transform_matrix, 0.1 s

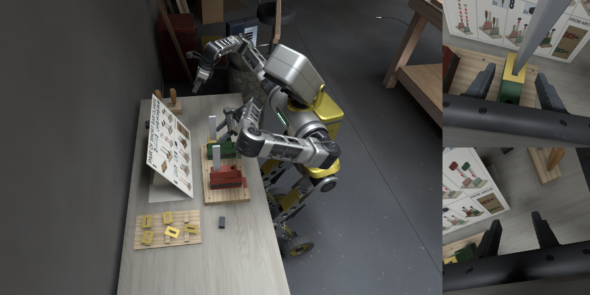R 385 -359 265, 40 -15 -91, -34 -94 0, 49. L 350 -107 169, 68 -14 -72, -19 -98 1, 64. Base. Camera 615 790 1102, -20 -65 -74, -95 30 -1
right matrix: 0.852 -0.343 0.396 0.385 -0.310 -0.940 -0.147 -0.359 0.422 0.002 -0.906 0.265; gripper: 0.049
left matrix: 0.705 -0.192 0.683 0.350 -0.135 -0.981 -0.138 -0.107 0.697 0.005 -0.718 0.169; gripper: 0.064
base: 0.000 0.000 0.000

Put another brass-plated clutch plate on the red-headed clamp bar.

right matrix: 0.852 -0.342 0.397 0.385 -0.309 -0.940 -0.147 -0.358 0.423 0.003 -0.906 0.266
left matrix: 0.704 -0.192 0.684 0.335 -0.134 -0.981 -0.137 -0.103 0.697 0.005 -0.717 0.204
